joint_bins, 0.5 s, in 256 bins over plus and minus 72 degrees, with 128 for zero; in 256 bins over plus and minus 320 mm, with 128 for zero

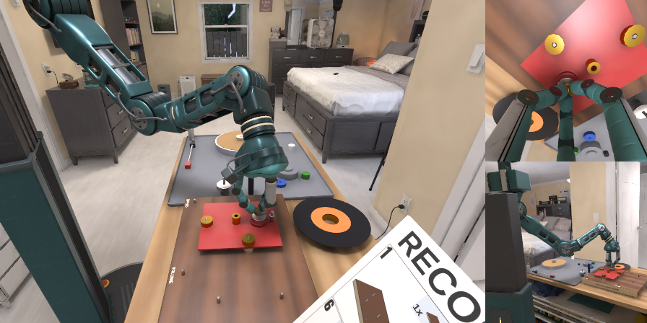R joints 56 41 76 -25 -84 -144, 349 -485 94, 0 -1 -100, 12 99 -1, 4, tips 0 -6 152, 13 8 152, -8 5 151. Torso joints 751. Base. Camera 115 -830 423, 43 77 -47, 87 -49 -1

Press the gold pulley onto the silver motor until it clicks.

128 128 123 128 132 130 0 128 127 128 130 128 129 127 128 129 128 128 128 128
